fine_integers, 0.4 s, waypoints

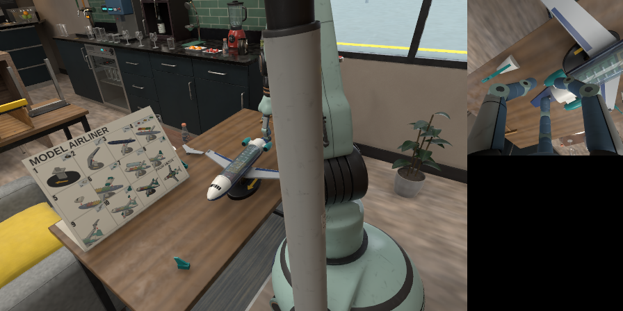R 264 -298 160, -2 -1 -100, 86 51 -3, 34, tips 0 -24 147, 22 13 147, -22 13 146. Base. Camera -158 463 631, 52 -66 -54, -80 -60 -5
26440,-29794,16006,-15454,-27188,366,3427,0,-2443,14659,2176,1283,14662,-2217,1303,14649,0,0,0

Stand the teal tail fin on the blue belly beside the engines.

21492,-40616,13814,-21376,-22432,755,3405,0,-2493,14698,2203,1244,14692,-2117,1203,14649,0,-9,0
